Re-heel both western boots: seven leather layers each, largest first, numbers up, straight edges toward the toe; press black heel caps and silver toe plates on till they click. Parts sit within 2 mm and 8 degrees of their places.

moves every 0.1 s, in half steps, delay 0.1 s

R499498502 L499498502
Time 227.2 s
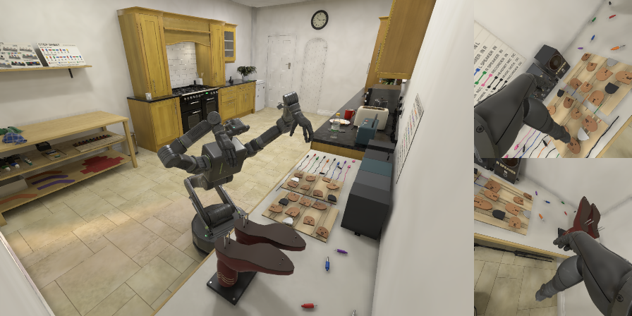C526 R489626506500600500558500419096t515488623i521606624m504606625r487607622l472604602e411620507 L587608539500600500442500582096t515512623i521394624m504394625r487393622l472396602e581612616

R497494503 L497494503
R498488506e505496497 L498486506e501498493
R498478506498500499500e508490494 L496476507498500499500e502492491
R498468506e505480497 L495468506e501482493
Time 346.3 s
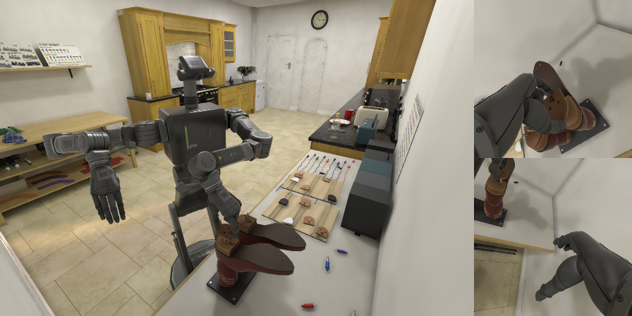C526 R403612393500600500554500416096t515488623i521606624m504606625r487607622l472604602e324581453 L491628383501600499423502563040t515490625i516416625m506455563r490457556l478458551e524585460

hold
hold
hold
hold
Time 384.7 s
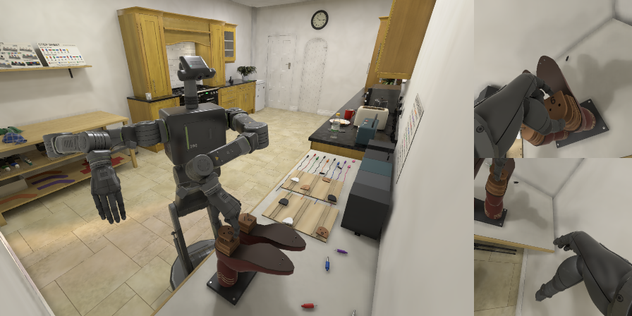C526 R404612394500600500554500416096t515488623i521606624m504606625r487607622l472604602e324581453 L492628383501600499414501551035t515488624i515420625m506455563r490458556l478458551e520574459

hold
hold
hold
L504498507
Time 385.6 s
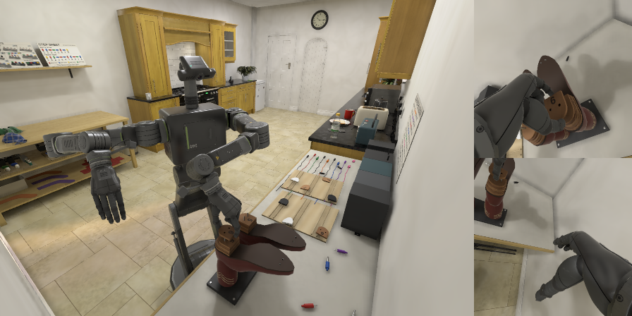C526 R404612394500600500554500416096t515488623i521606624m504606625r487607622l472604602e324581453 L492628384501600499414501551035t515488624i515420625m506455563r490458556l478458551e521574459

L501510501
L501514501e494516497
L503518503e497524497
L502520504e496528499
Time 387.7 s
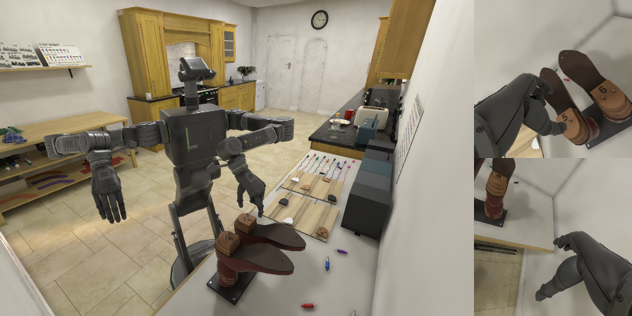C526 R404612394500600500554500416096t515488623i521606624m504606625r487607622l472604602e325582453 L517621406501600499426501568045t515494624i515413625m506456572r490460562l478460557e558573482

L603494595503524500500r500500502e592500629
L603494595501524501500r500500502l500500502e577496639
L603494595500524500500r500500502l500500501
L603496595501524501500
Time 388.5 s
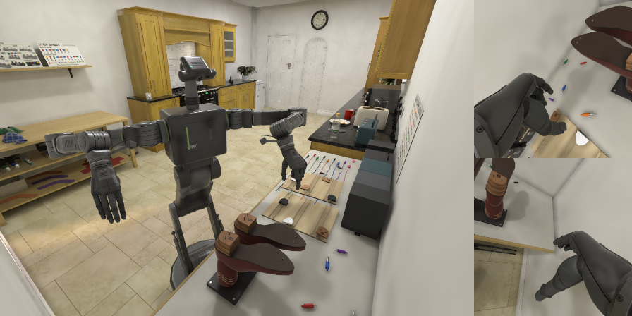C526 R404612394500600500554500416096t515488623i521606624m504606625r487607622l472604602e324582453 L557619443500600500453500588044t515494624i515413625m506456574r490460566l479461560e579576536

L606496595501526499500
L603494592500526500500
L604494591501524501500
L604494591500524500500
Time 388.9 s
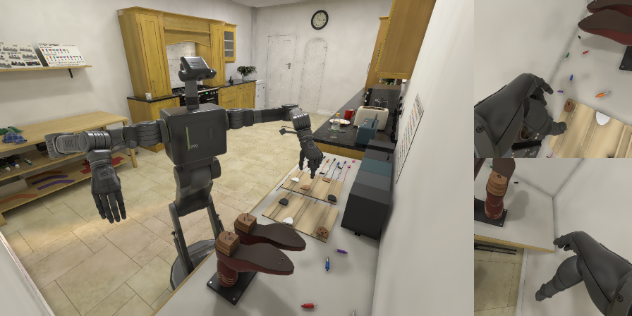C526 R404612394500600500554500416096t515488623i521606624m504606625r487607622l472604602e324582453 L579618463500600500470500595044t515494624i515413625m506456574r490460566l479461560e575578564

L601496588501524499500
L597496584501524499500
L585500576500522500500
L562512554500516500500
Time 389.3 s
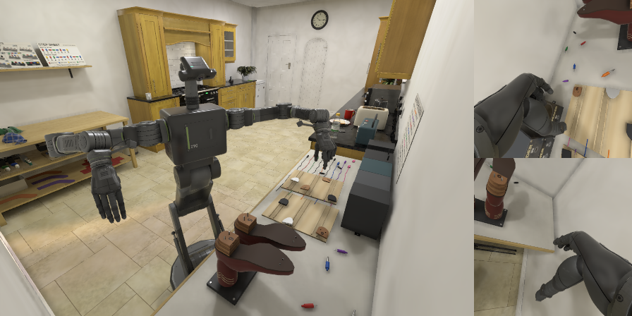C526 R404612394500600500554500416096t515488623i521606624m504606625r487607622l472604602e324582453 L600617482500600500486500599044t515494624i515413625m506456574r490460566l479461560e570579576

L539522532501510499500
L517518514
hold
hold
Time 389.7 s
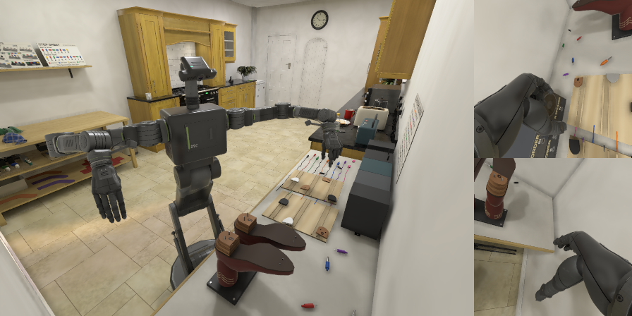C526 R404612394500600500554500416096t515488623i521606624m504606625r487607622l472604602e324582453 L610620490500600500494500600044t515494624i515413625m506456574r490460566l479461560e568579578

hold
hold
hold
L498500493
hold
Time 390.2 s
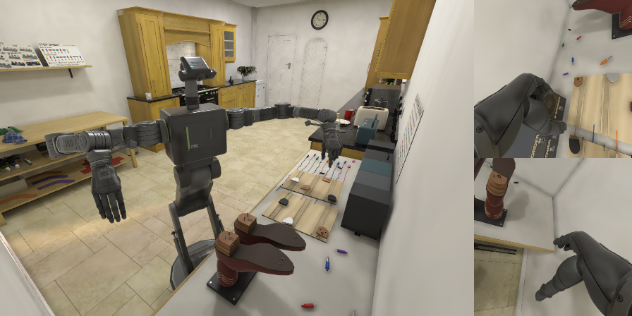C526 R404612394500600500554500416096t515488623i521606624m504606625r487607622l472604602e324582453 L610620490500600500494500600044t515494624i515413625m506456574r490460566l479461560e568579578

hold
hold
B499501499
B496504491
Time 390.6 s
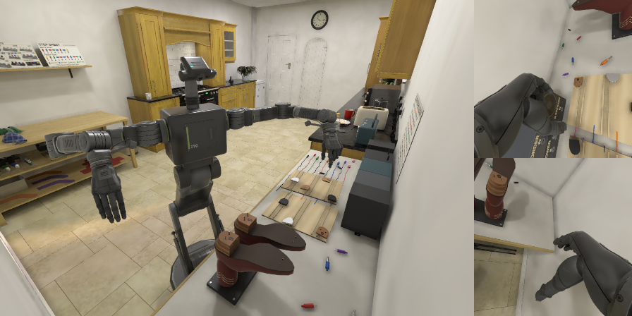C526 R404612394500600500554500416096t515488623i521606624m504606625r487607622l472604602e324582453 L609620489500600500494500600044t515494624i515413625m506456574r490460566l479461560e569579578

B492510478
B487517465
L503500505 B483522453
B479527443
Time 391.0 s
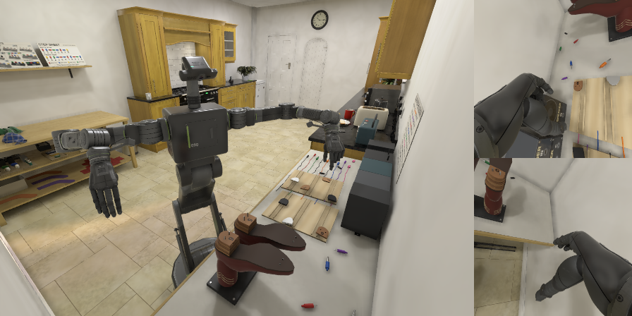C526 R397613403500600500547500412096t515488623i521606624m504606625r487607622l472604602e323582466 L609620482501600501502499600044t515494624i515413625m506456574r490460566l479461560e574579575

B476532434
B474535429
B474536425
B474535426
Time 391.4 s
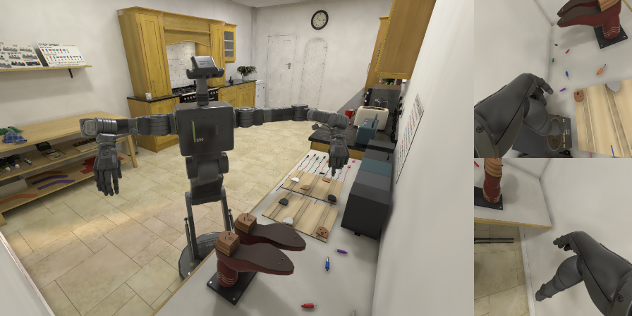C526 R383612433500600500528500404096t515488623i521606624m504606625r487607622l472604602e323582506 L607620468501600500522500598044t515494624i515413625m506456574r490460566l479461560e591579565

B475534429
B476532433
B479528440
B482524450
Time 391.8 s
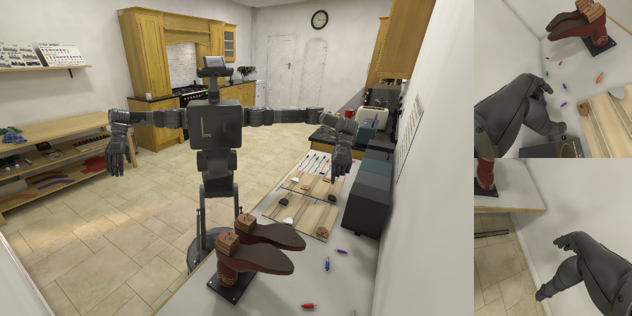C526 R377612465500600499507499400096t515488623i521606624m504606625r487607622l472604602e333582550 L603620452500600500542500591044t515494624i515413625m506456574r490460566l479461560e607579550

B486518462
B490511475
B495505488
hold
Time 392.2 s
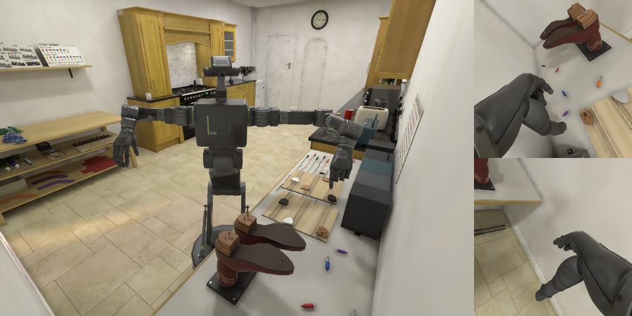C526 R376612481500600499497499400096t515488623i521606624m504606625r487607622l472604602e343582575 L599620444500600500551500586044t515494624i515413625m506456574r490460566l479461560e615579539

hold
hold
hold
hold
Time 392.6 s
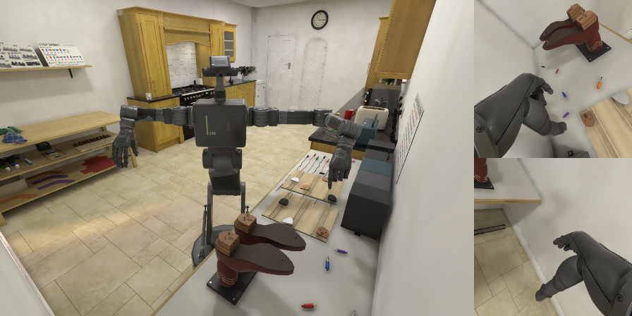C526 R375612480500600500497500400096t515488623i521606624m504606625r487607622l472604602e343582574 L598620444501600500551500586044t515494624i515413625m506456574r490460566l479461560e615579540

hold
hold
hold
L498496498
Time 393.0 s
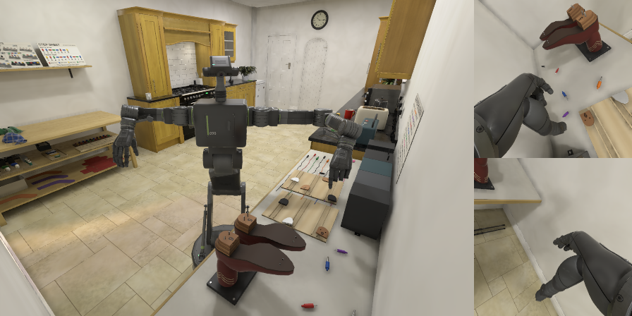C526 R375612481500600500497500400096t515488623i521606624m504606625r487607622l472604602e343582574 L599620444500600500551500586044t515494624i515413625m506456574r490460566l479461560e615579540

L498500498
L500542498
L500592498
L500622498
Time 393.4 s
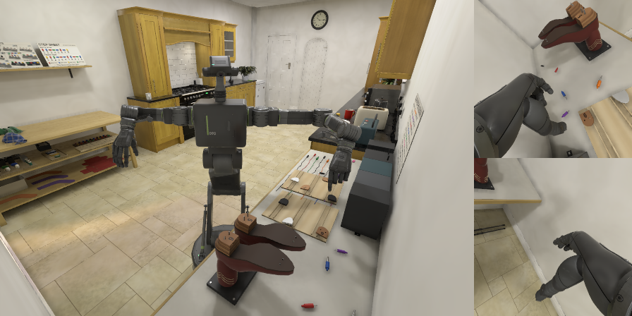C526 R375612481500600500497500400096t515488623i521606624m504606625r487607622l472604602e343582574 L599626444501600500551500586044t515494624i515413625m506456574r490460566l479461560e615579540

L501626496
L500628498
L502626498
L502618498
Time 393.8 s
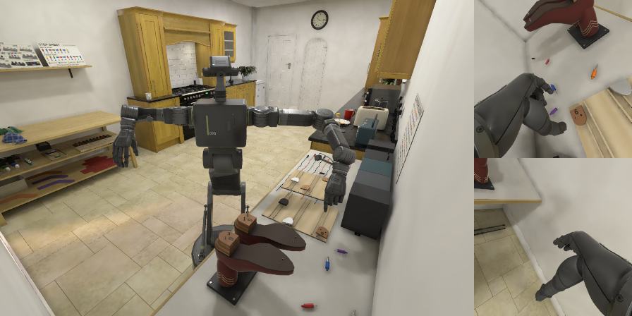C526 R375612481500600500497500400096t515488623i521606624m504606625r487607622l472604602e343582574 L599653444500600500551499586044t515494624i515413625m506456574r490460566l479461560e614581537

L500604498
L498580498
L498556500
L500526500
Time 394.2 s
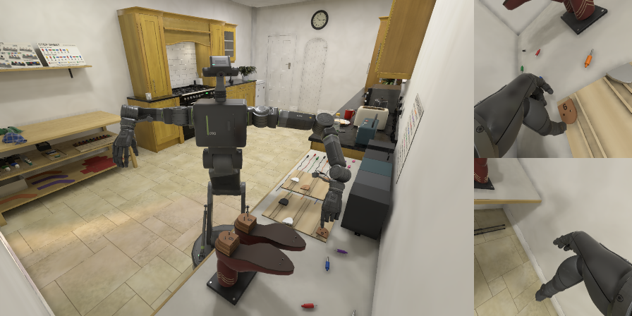C526 R375612481500600500497500400096t515488623i521606624m504606625r487607622l472604602e343582574 L599673444500600500551500586044t515494624i515413625m506456574r490460566l479461560e613586530

hold
hold
hold
hold
L503520496
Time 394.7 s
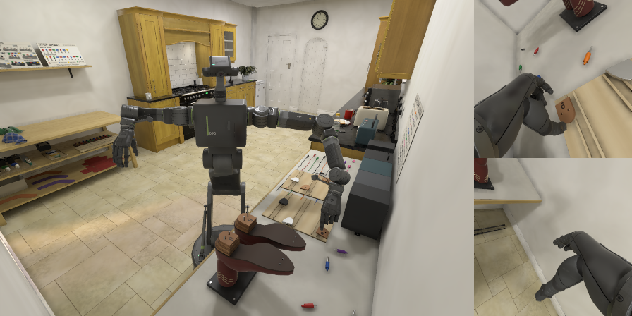C526 R375612481500600500497500400096t515488623i521606624m504606625r487607622l472604602e343582574 L599675444501600500551500586044t515494624i515413625m506456574r490460566l479461560e613587529

L505540497502500500500
L505550497e492518476
L503546496500498500500e492516476
L500536498
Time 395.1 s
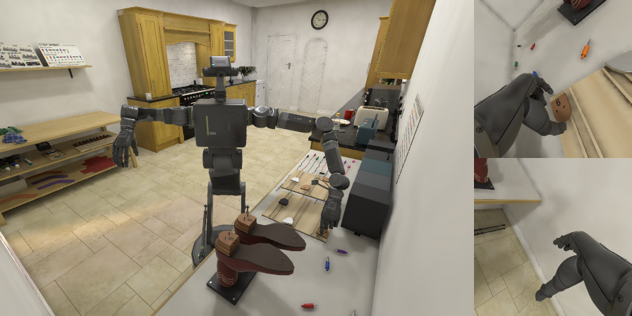C526 R375612481500600500497500400096t515488623i521606624m504606625r487607622l472604602e343582574 L600684443500600501551499586044t515494624i515413625m506456574r490460566l479461560e611590524

L500524500500500500500
L500512500
hold
hold
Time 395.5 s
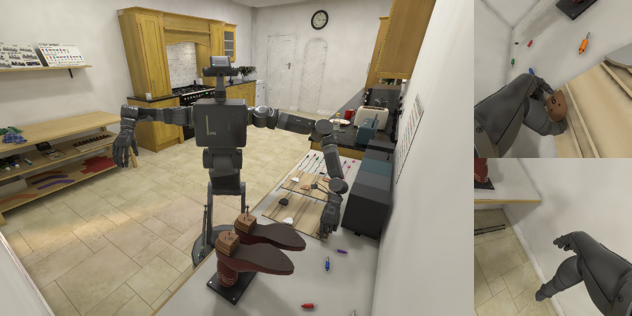C526 R375612481500600500497500400096t515488623i521606624m504606625r487607622l472604602e343582574 L600688444500600501551499586044t515494624i515413625m506456574r490460566l479461560e610592523

hold
Lt500495500i500506500
Lt500490500i500511500
Lt500489500i500511500
Lt500498500i500502500
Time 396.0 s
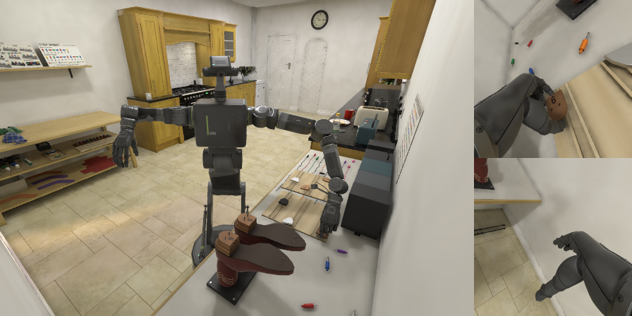C526 R375612481500600500497500400096t515488623i521606624m504606625r487607622l472604602e343582574 L600688444500600501551499586036t515489625i515419625m506456574r490460566l479461560e610592523

Lt501495500i501505500m500500498r500500498l500500498
Lt501493499i501508499m500500497r500500497l501500497
L498488498m500500497
L496470497500498500500t500491499i500509499m500500497r500500497l501499497
L483452493502492500500m500500497r500500497
L462440486502482498500m500500497l500500498
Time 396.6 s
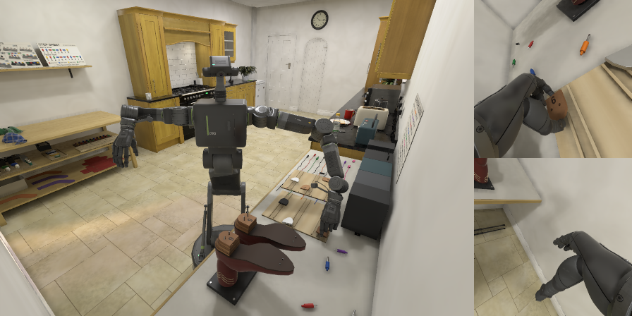C526 R375612481500600500497500400096t515488623i521606624m504606625r487607622l472604602e343582574 L600685443500600501550499586035t515488624i515420625m506456571r490460563l479461556e611591524

L447436479502476498500m500500497r500500497l500500498
L441440476502472498500
L443444476502472498500i501509499m500500497r500499497l500499498
L443446475502472498500
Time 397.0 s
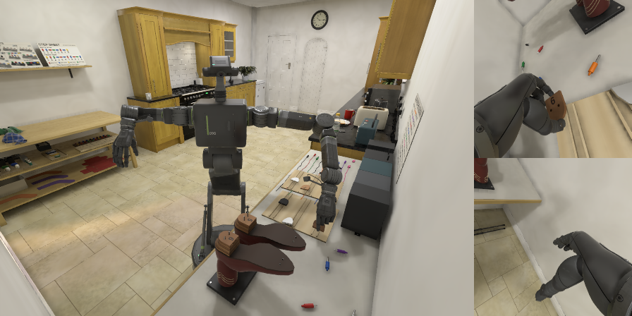C526 R375612481500600500497500400096t515488623i521606624m504606625r487607622l472604602e343582574 L591673440501600502537497593035t515488624i515420625m506456567r490460559l479460554e612585526

L436440471505468497500m500500497l500499498
L420428467503460496500
L411418461501456494500m500499498r500499499e484484447
L409416461503454494500e473480427
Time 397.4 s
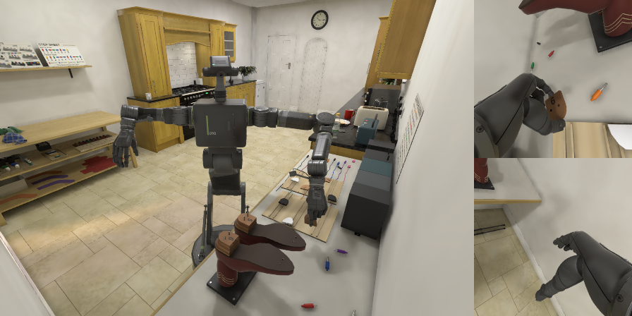C526 R375612481500600500497500400096t515488623i521606624m504606625r487607622l472604602e343582574 L577660435502600505514495599035t515488624i515421625m506456564r490459557l478459552e611583522

L407412460503454494500e462476411
L405412460503454494500r499499499l500499499e449472402
L407416462503454494500
L405416462503454494500
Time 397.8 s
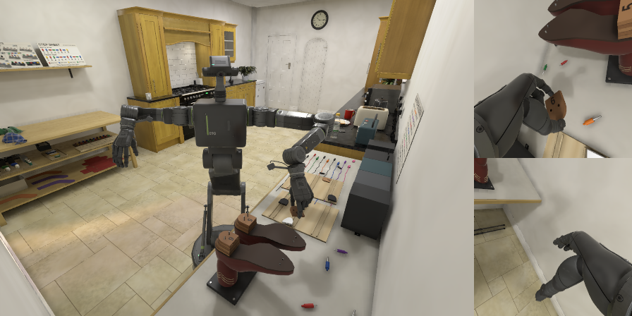C526 R375612481500600500497500400096t515488623i521606624m504606625r487607622l472604602e343582574 L558642427504600507481494598035t515488624i515421625m506455563r490458556l478459551e604578505

L405420462503454492500
L399426461504452490500e385458396
L391448458504448490500e361462398
L386476455502444490500
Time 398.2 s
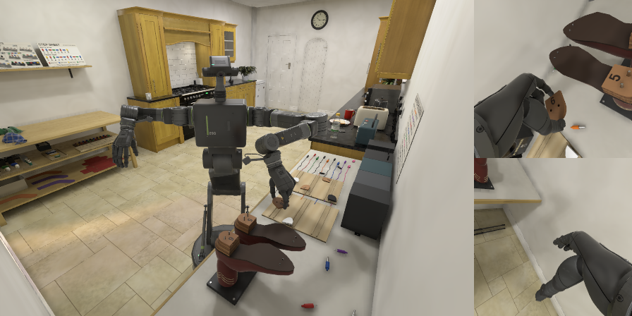C526 R375612481500600500497500400096t515488623i521606624m504606625r487607622l472604602e343582574 L537625419507599510448495586035t515488624i515421625m506455563r490458556l478458551e584570483

L386498455500444490500
L395508461500450490500e333502444
L426518472499464492500e367498468
L462530486499480496500
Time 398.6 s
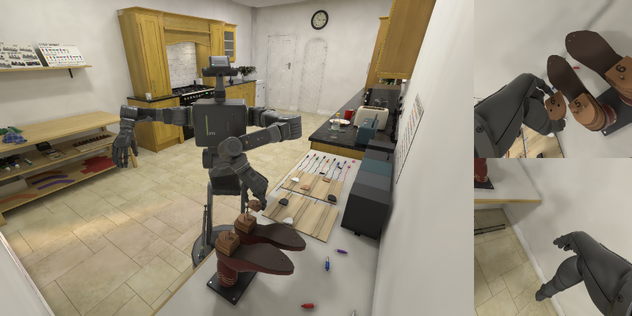C526 R375612480500600500497500400096t515488623i521606624m504606625r487607622l472604602e343582574 L514623409509599514419499559035t515488624i515421625m506455563r490458556l478458551e551569467

L490528496
L502516502
hold
hold
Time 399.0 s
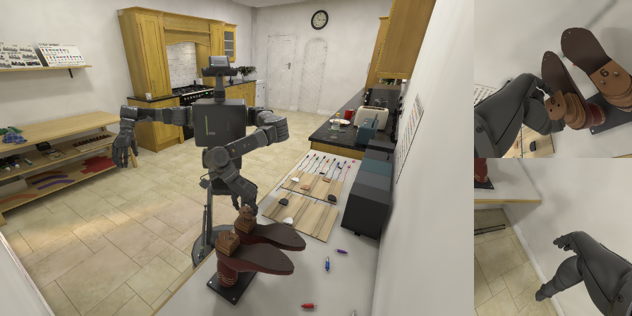C526 R375612480500600500497500400096t515488623i521606624m504606625r487607622l472604602e343581574 L508628407510598515414501551035t515488624i515421625m506455563r490458556l478458551e541571465

hold
hold
hold
L506498503
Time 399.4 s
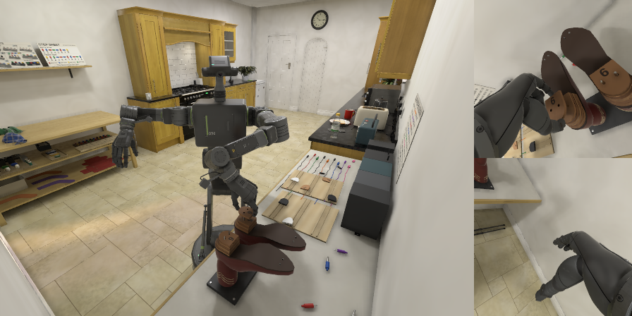C526 R375612480500600500497500400096t515488623i521606624m504606625r487607622l472604602e343581574 L508628407510598515414501552035t515488624i515421625m506455563r490458556l478458551e541571465

hold
L506496503
hold
hold
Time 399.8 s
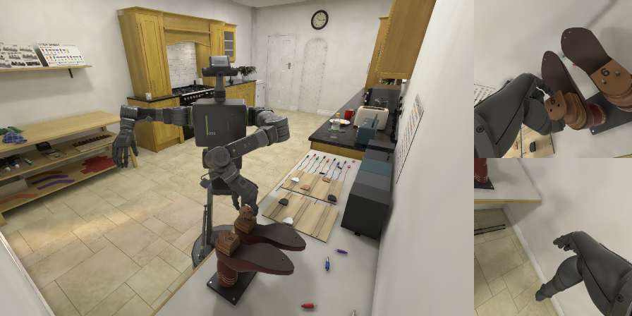C526 R375612480500600500497500400096t515488623i521606624m504606625r487607622l472604602e343581574 L509628408510598515414501552035t515488624i515421625m506455563r490458556l478458551e542570466

Lt499490499r500499500
L502500500
L500504498502498498500
L499508496503498496500
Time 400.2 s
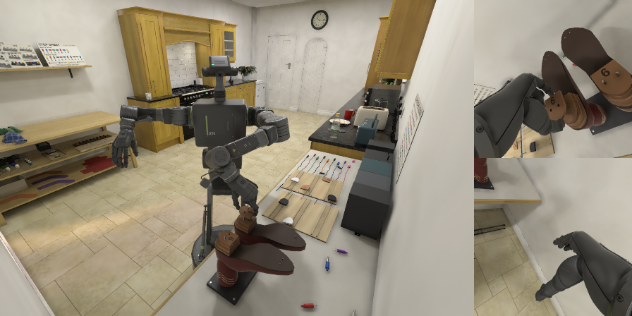C526 R375612480500600500497500400096t515488623i521606624m504606625r487607622l472604602e343581574 L509628407510598515414501551035t514488624i515421625m506455563r490457556l478458551e541571465

L498510498503498496500
L500514500
L502520502
L504522503
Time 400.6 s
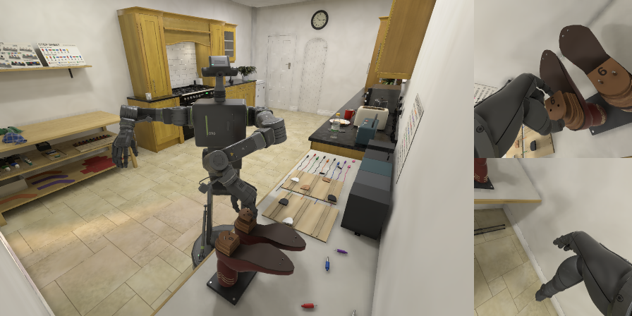C526 R375612480500600500497500400096t515488623i521606624m504606625r487607622l472604602e343581574 L508631407512598517414502550035t514488624i515421625m506455563r490457556l478458551e539572465

L504514503
hold
Lt501491500
hold
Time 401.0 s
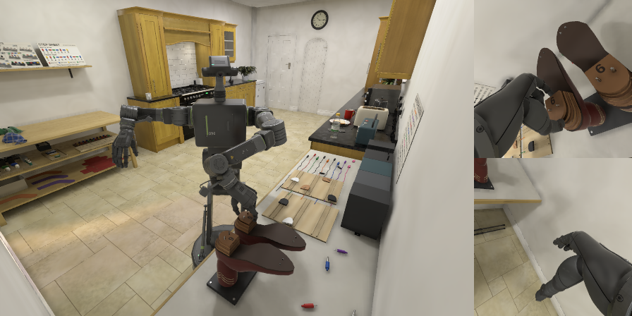C526 R375612480500600500497500400096t515488623i521606624m504606625r487607622l472604602e343581574 L508634407512598517414502550035t514488624i515421625m506455563r490457556l478458551e539574465

hold
Lt501495500i501504500
L502500500t500500499i500499500
L502498500t500501500
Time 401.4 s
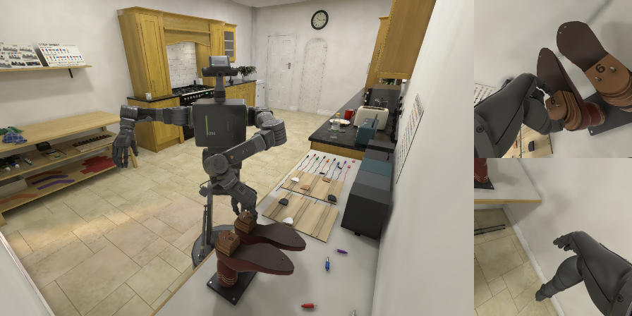C526 R375612480500600500497500400096t515488623i521606624m504606625r487607622l472604602e343581574 L508634407512598517414502550036t514488625i515420625m506455563r490457556l478458551e539574465

L502492502t500502500i500499500
L502468502t500502500i500498500
L509446506500502500500t500502500i500497500
L541440525500510502500t500504500i500494500m500501504r500501504l500502503e561456512
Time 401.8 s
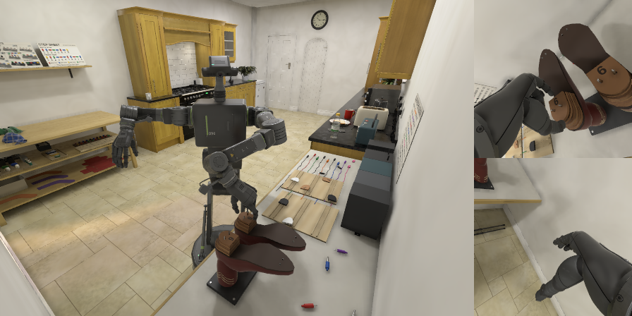C526 R375612480500600500497500400096t515488623i521606624m504606625r487607622l472604602e343581574 L508630407511598516414502551039t514491624i515418625m506455563r490457556l478458551e539573465

L577456547499520504500m500502507l500501503e611438528
L607484564499526506500t501502500m500501509r500502507l501502506e643452546
L620508572501528508500l501501503e650480559
L621526577503530509500m500499504r500499503
